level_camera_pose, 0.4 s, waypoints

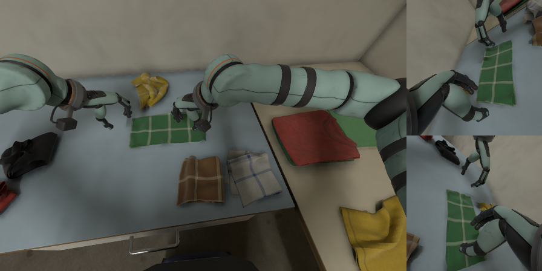R -37 364 300, -1 100 1, -82 -1 57, 42, tips 13 12 104, 18 67 105, 3 67 105. L -226 360 304, 1 100 1, -62 2 -79, 42, tips 12 -12 104, 18 -67 105, 3 -67 105. Base. Head -5 38. Camera 567, 2 82 58, 100 -3 0
R491591325499600501418499557042t500500500i500500500m500500500 L444590326501600501438502421042t500500500i500500500m500500500 B500500500 E500500

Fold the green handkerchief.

R471593323498600500401498516044 L446592337502600500410502457043
